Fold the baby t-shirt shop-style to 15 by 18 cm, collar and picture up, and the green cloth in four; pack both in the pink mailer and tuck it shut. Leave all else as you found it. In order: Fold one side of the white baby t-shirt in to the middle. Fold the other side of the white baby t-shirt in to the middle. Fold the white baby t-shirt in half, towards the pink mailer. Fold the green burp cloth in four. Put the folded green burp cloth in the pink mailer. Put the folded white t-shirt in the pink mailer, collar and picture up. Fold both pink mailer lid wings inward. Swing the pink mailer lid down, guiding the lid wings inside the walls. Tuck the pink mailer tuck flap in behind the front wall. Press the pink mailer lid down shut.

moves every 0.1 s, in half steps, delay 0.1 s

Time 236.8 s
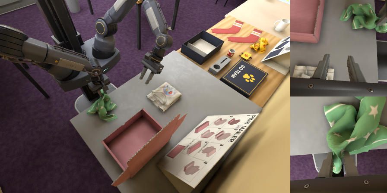C556 R441694383500600500426500432025e391580359 L502664385458582462433500574035e499579471

R499498501500500500506
R497498500
R497494500
R497484500501498499500
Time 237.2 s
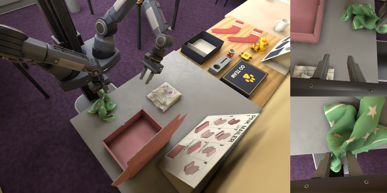C556 R441693383499600500426500432031e391580359 L502664385458582462433500574035e499579471

R496472499501494499500
R494456497500492500500
R494446494499492499500
R493448493500492500500
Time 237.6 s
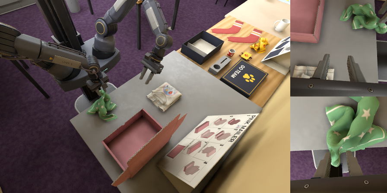C556 R441687383500600500429500430031e386578360 L502664385458582462433500574035e499579471

R490460490500490500500
R484474482500486500500e467498499
R478486473500482500500
R467494462500480500500
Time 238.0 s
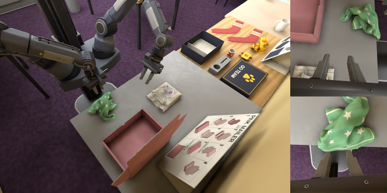C556 R438679379500600500435500424031e378575362 L502664385458582462433500574035e499579471

R461496457500480500500
R460496455500480500500
R461498457499478501500
R467504462499482501500
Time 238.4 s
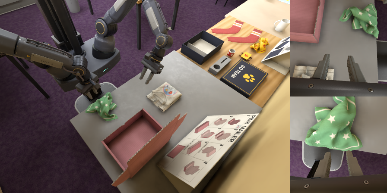C556 R431679370500600500447501415031e369574362 L502664385458582462433500574035e499579471

R471512469500488500500
R474520472500490500500
R477528475500490500500
R478532479500490500500
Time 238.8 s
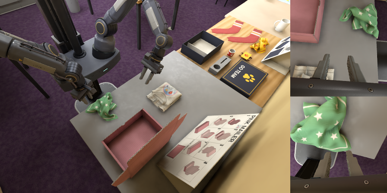C556 R426682364500600500455500410031e364574362 L502664385458582462433500574035e499579471

R480532480499492499500
R486524486499490499500
R491516492500492500500
R494508497499494501500
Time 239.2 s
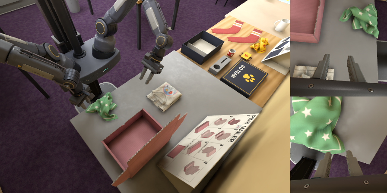C556 R422688360500600500462500408031e364577359 L502664385458582462433500574035e499579471

R497502500
hold
hold
R499500501500496497500 L490502496503502494500
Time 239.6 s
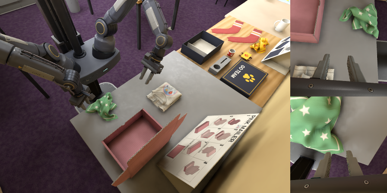C556 R422689360500600500463500407031e364577358 L502664385458582462433500574035e499579471

R499502501500494497500 L483506489506506489500
R497506500500492497500 L469512478505508486500
R499508501500490497500 L460518469507506487497
R497510503500490497500 L449524461507506487500
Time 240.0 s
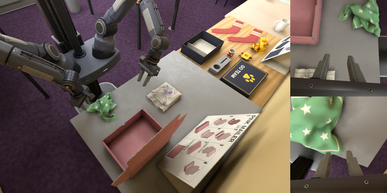C556 R422690359502600500468500405031e363577358 L498666381462586466436502576035e498579468

R496512504499492496500e496510490 L444526457507506487500
R494514503499492496500 L440530453507508484500
R496514501500490497500 L440530453508508486500
R496514501499490499500 L444530457507508487500
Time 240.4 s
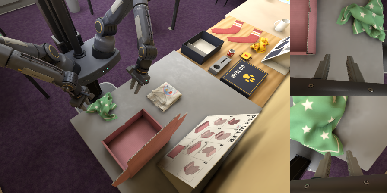C556 R421692360504600499474501403031e363579356 L487672372469591473440504580032e494579457

R497514503497490497500 L451530461507506487500
R496512504499492496500 L457530467507506487500
R497512503500492497500 L460532469506508489500
R497512503500492497500 L460534469507508490500
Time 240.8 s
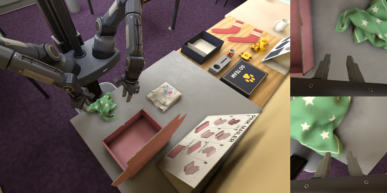C556 R421695360506600499480500402031e363580355 L477678364476595479444504583032e489581444

R499508501500490497500 L460538469507508490500
R499506501499490496500 L457540469507508490500
R499504501497492497500 L461540471507508490500
R499502504499496499500 L464538474508508491500
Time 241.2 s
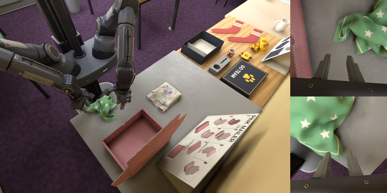C556 R420697360508600499486500401031e363581354 L470685358481597485449504586032e483585432

R500498503500498500500 L466538475508508491500
L473534479507508490500
L477528483507508490497
L483518489507508490500
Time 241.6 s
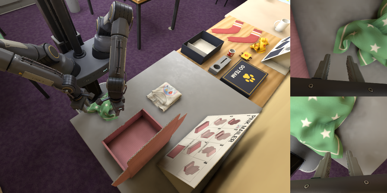C556 R420697360509600499489500401031e363581354 L463694352488599492455501589032e477591422

L489512494506508491500
L496504499
L499500501501502499500
hold
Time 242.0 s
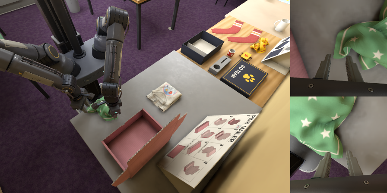C556 R420697360509600499488500401031e363581354 L461696350492600496459500591029e472594417

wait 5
R500500503
L503500503
hold
hold
R500498503
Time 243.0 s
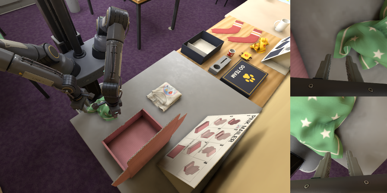C556 R420698360509600499488500401031e363581354 L461697350492600497459500591029e472594417

R500500503 L499500501500500500503
R500508506500506500500 L497510503500502500500
R499518507500512500503 L496522501500504500505
R499524507500514500500 L496532501500504500500
R499528507500514500500 L494534500499504499500
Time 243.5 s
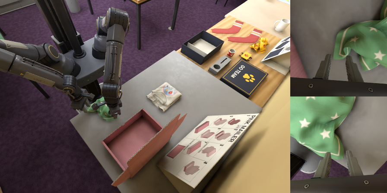C556 R420699361508600499484500401031e364582353 L460699350492600497460500592032e472595416

R497524506 L496526501
R499518504 L497518503500502500500
R500512503 L500512503
R500510503 L500510503
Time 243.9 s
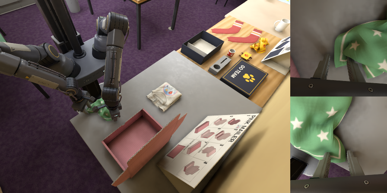C556 R420704361508600499478500402034e368584350 L460704350493600497462500592034e472599414

R500506503 L500508503
R500506503
L500508503
hold
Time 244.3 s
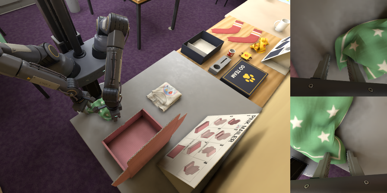C556 R420706361508600499478500402033e369585350 L460706350492600497462500592034e472599413

R500506503499500499497 L499508504500500500495
hold
hold
hold
R500506500499500501495 L500506500497500500496
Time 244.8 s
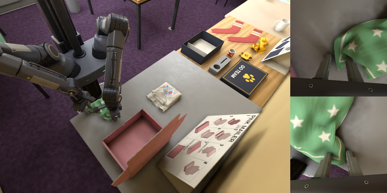C556 R420706362509600499479501402030e369585350 L460706350492600498462499592030e472600413

hold
R499506499499500501496 L500508500497500500496
hold
R500506497497502500495 L500508503500500500495
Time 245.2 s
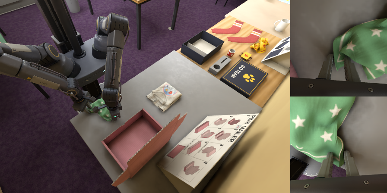C556 R420706362508600499479501402022e369585350 L460706350492600497462500592022e472599413

hold
R499506499497500500496 L500508503500500500496
hold
R497506497499500499496 L501508501497500500496
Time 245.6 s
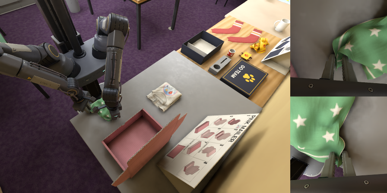C556 R420706362508600499478500402014e369585350 L459706350492600498462499592014e472600413

hold
R497506497499500501497 L500508503500500500497
R499506499499500501500
hold
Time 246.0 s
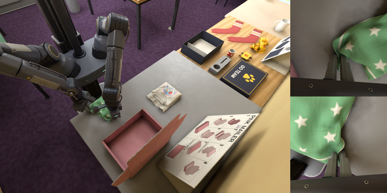C556 R420706362509600499478501402004e369585350 L460706350492600497462500592006e472599413

hold
hold
hold
hold
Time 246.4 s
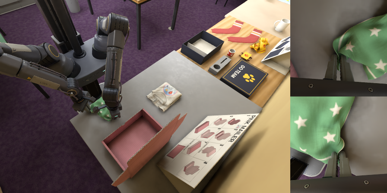C556 R420706362508600499478500402004e369585350 L460706350492600497462500592006e472599413

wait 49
R499504499 L500506503
R499498499499498499500 L500500503499500501500
R499490496499494496495 L501492504497500503495
R498476493499494496500 L503478508
R497464492499494496500 L504466510497500503500
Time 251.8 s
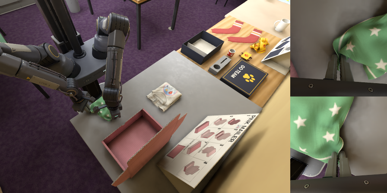C556 R420705361509600498480500402003e368585350 L460705350491600497462500592005e473599414

R497460492499494496500 L504460510499500504500
R497464492500494497500 L504462510499500504500
R498470493500494497500 L503468508499500504500
R499478496499494496500 L503478506
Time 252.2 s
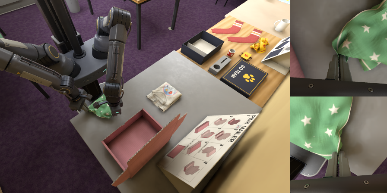C556 R419698359512599498484500401002e361580355 L461698352489599495462500592002e475595418

R499488499 L501490504
hold
hold
hold
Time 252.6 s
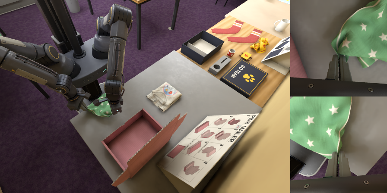C556 R419695358514599498486500401002e358578358 L461695352488599495462500592002e476593420

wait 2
R497492500499494501500 L501490504
R494482497499488501500 L502482507499498499500
R490468493497484500500 L500468511497498497500
R484456490497484500500 L497458517497498497500
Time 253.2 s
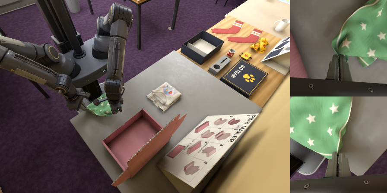C556 R419693357514599498490500400002e357578359 L461694353488599495461500592002e476592421

R481448488497484500500 L499446518497498497500
R480442486499486499500 L497442520500496497500
R480442486499486499500 L496442518500496497500e485464530
R480444486497484500500 L493444518500498497500e482466530
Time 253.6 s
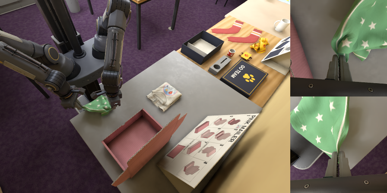C556 R415683354514599498501498400002e350573368 L461684356490599493460503591002e474585427

R483444486496482501500 L490444519497496497500
R484446487494480500500 L489446520496492496500
R486446486494480500500 L488446521496490496500
R486446486494480500500 L485446521497490494500
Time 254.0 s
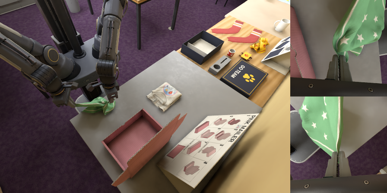C556 R411672351515599497513496401002e347567381 L459672359493599491457505590002e471578433

R486444486494480500500 L482446524497490494500
R484444485493478499500 L481444526496490496500
R484444485493478499500 L481442526496490496500
R487444487493478499500 L482442524496490496500
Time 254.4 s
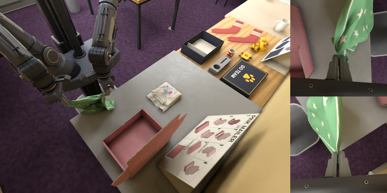C556 R408661348516599496527491404002e348562394 L455661363497599488450509586002e467571441

R489446489494480500500e518490548 L482448521497490494500
R490448490494480500500e516492544 L482448521497490494500
R489450492494484500500e512494537 L483448520496492496500
R489446492494486500500 L483446520496494496500
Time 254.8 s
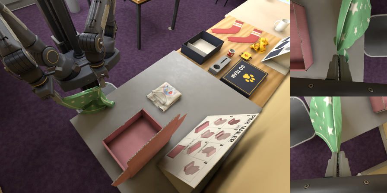C556 R406650345517598494540487409002e352560405 L452650368502599486445513582002e463566449

R489444492494488500500 L483446517497494497500
R489444492494488500500 L482444516497494497500
R489444492494488500500 L480444514497494497500
R489444492494488500500 L479442516497494497500
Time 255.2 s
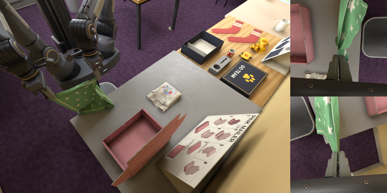C556 R404639343518598492549484414002e352560411 L448639371504598483442516580002e461564455

R489444492494490500500 L480444514497494497500
R489444492494490500500 L480444514497494497500
R490448493494488500500 L482450513497494497500
R491454494494488500500e504500510 L483454512497494494500
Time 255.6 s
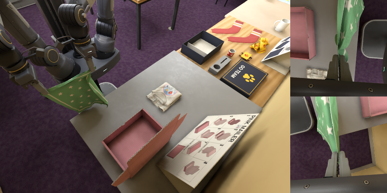C556 R402627341519598490555481419002e352560414 L443628373506598481439519577002e459562460

R491462494494488500500 L487460510497494494500
R493468496494490500500 L489468509497494497500
R494476497494490500500 L493478507497494497500
R496486499494490500500 L497486506497494497500
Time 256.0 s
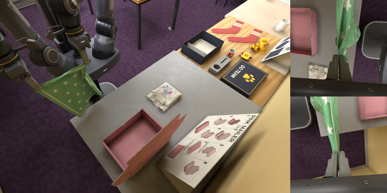C556 R401619340521597488562478425002e353560416 L440619375509597479436522574002e457561462

R496494499
L501498504
R497500500499500501500
hold
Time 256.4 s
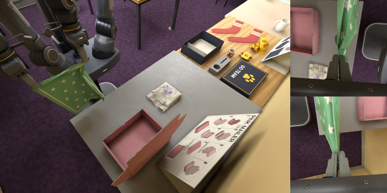C556 R401617339522597487565476428003e352560417 L439617375511597477435524572002e456561463

hold
hold
hold
hold
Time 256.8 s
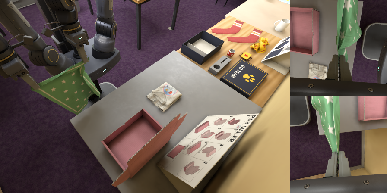C556 R401617339522597487566476429003e352560417 L439617375511597477435524572002e456561463

hold
hold
hold
hold
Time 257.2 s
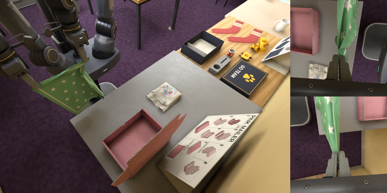C556 R401617339522597487566476429003e352560417 L439617375511597477435524572002e456561463

hold
hold
hold
hold
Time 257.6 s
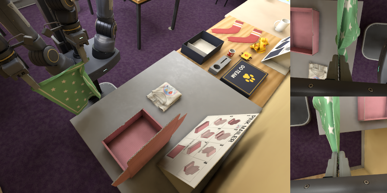C556 R401617339522597487566476429003e352560417 L439617375511597477435524572002e456561463

hold
hold
hold
hold
